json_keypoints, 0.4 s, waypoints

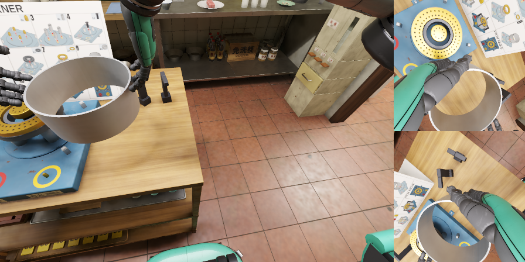R 494 101 261, 19 88 -44, 26 -47 -84, 18, tips 68 88 87, 30 116 117, 6 126 123, -19 120 116, -43 99 102. L 482 238 262, 32 -84 -43, -21 -51 84, 18, tips 68 -88 86, 30 -116 117, 6 -126 123, -20 -120 117, -43 -99 103. Base. Head -10 42. Camera 147 -13 426, 62 -13 -78, -17 -99 3
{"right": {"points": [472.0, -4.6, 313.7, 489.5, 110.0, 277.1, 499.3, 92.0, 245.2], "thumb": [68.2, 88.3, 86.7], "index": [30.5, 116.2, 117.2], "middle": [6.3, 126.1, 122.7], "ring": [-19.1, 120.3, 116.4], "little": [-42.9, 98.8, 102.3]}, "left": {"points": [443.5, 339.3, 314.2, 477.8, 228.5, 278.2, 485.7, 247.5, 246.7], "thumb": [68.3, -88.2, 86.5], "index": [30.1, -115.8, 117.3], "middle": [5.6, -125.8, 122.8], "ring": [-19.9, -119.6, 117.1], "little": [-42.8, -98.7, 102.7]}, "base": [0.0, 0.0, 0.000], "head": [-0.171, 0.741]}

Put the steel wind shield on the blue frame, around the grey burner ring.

{"right": {"points": [498.5, 103.4, 322.7, 513.9, 217.1, 285.7, 520.1, 207.9, 266.6], "thumb": [68.1, 88.3, 86.8], "index": [30.5, 116.5, 116.9], "middle": [5.3, 107.3, 129.7], "ring": [-18.1, 95.4, 125.1], "little": [-42.6, 98.9, 102.6]}, "left": {"points": [460.9, 431.8, 321.3, 499.9, 323.5, 285.3, 504.5, 334.1, 265.7], "thumb": [68.5, -88.1, 86.5], "index": [30.1, -115.9, 117.3], "middle": [4.6, -107.7, 129.9], "ring": [-17.9, -96.8, 125.0], "little": [-42.6, -98.9, 102.7]}, "base": [0.0, 0.1, 0.000]}
